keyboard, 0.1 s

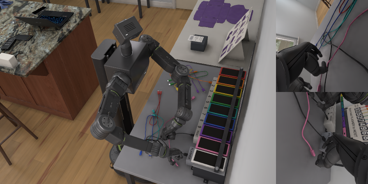R 68 1334 754, 33 87 -37, 75 0 66, 13, tips 14 22 90, 14 58 92, 5 37 63, -8 34 56, -17 33 50. L 28 1330 891, -1 91 -41, 100 0 -3, 8, tips 14 -25 90, 15 -55 92, 5 -37 63, -8 -34 56, -18 -33 50. Base. Camera 1370, -8 71 70, 99 11 0

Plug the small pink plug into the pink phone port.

L> d1 f7
